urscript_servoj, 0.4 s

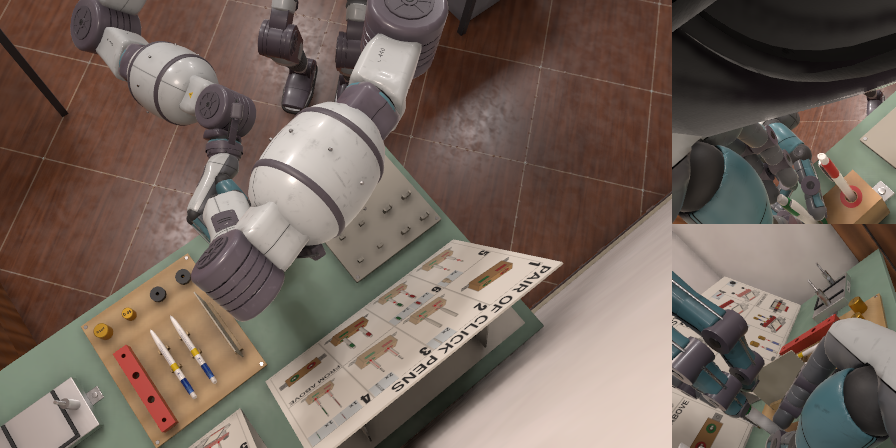R joints 79 27 -51 110 -9 -60 137, 879 24 874, 66 71 -25, 73 -68 0, 0, tips 22 44 153, 24 69 155, 9 55 79. L joints 132 6 -87 30 123 -113 -112, 889 36 942, 0 0 -100, 82 58 0, 25, tips 21 -36 153, 34 -84 154, 9 -79 154. Torso joints 269. Base. Camera 1156 226 1838, -34 -5 -94, -17 99 0
servoj([1.3765, 0.4784, -0.8919, 1.9150, -0.1530, -1.0462, 2.3995]) # right
rq_move(255) # right
set_thumb([0.022, 0.044, 0.153]) # right
set_index([0.024, 0.069, 0.155]) # right
set_middle([0.009, 0.055, 0.079]) # right
servoj([2.2967, 0.1080, -1.5223, 0.5175, 2.1547, -1.9743, -1.9634]) # left
rq_move(201) # left
set_thumb([0.021, -0.036, 0.153]) # left
set_index([0.034, -0.084, 0.154]) # left
set_middle([0.009, -0.079, 0.154]) # left
set_torso([0.269])
set_base([0.000, 0.000, 0.0000])

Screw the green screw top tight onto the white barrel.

servoj([1.3781, 0.4755, -0.8935, 1.9149, -0.1546, -1.0496, 2.3979]) # right
set_thumb([0.023, 0.051, 0.151]) # right
set_index([0.025, 0.062, 0.153]) # right
servoj([2.2938, 0.2252, -1.5223, 0.7060, 2.2164, -1.7919, -1.6936]) # left
set_thumb([0.021, -0.035, 0.154]) # left
set_index([0.034, -0.081, 0.155]) # left
set_middle([0.009, -0.080, 0.154]) # left
